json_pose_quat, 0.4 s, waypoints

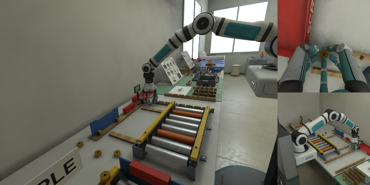R 729 16 26, 0 0 -100, -78 63 0, 38, tips 0 -27 147, 26 -8 147, 16 22 147, -16 22 147, -25 -8 147. Base. Camera 294 873 421, 50 -81 -31, -86 -50 -8
{"arm": {"position": [0.729, 0.016, 0.026], "rotation": [0.002, 0.433, -0.902, 0.000], "gripper": 0.038, "thumb": [0.000, -0.027, 0.147], "index": [0.026, -0.008, 0.147], "middle": [0.016, 0.022, 0.147], "ring": [-0.016, 0.022, 0.147], "little": [-0.025, -0.008, 0.147]}, "base": [0.000, 0.000, 0.000]}

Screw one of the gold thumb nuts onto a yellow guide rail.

{"arm": {"position": [0.728, 0.016, 0.018], "rotation": [0.001, 0.433, -0.902, 0.000], "thumb": [0.000, -0.027, 0.146], "little": [-0.026, -0.008, 0.147]}}
